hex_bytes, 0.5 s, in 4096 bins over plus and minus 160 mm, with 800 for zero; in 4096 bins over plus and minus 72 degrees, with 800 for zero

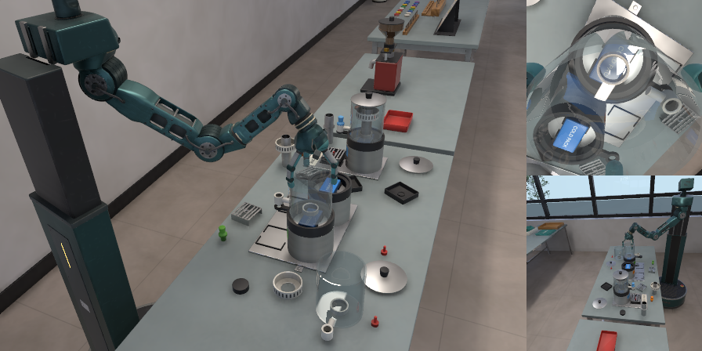R 101 720 1126, -1 100 0, -90 -1 43, 123, tips 0 -70 153, 60 34 153, -61 35 152. Base. Camera 1008, -3 54 84, 100 5 0

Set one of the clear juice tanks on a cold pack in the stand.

7FB807898800800800440800800800800800800800800800800800800
